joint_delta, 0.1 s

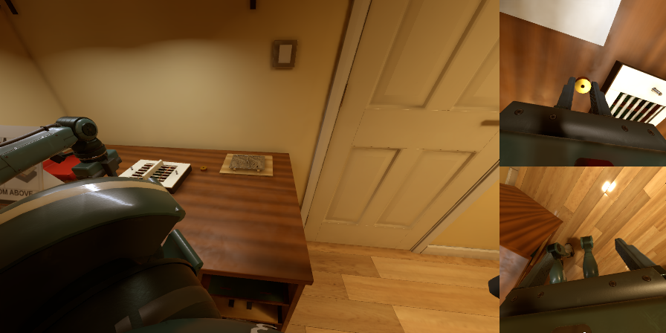R joints 111 45 -89 114 -70 98 -109, 384 -163 167, 0 0 -100, 0 -100 0, 110. L joints 91 134 -88 94 89 -93 93, 67 673 44, -1 0 -100, 73 68 0, 27. Torso joints 248. Base. Head 45 34. Camera 92 63 414, 59 58 -56, 71 -71 0

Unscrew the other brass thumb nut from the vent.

L509499463498491530501494 B500500500
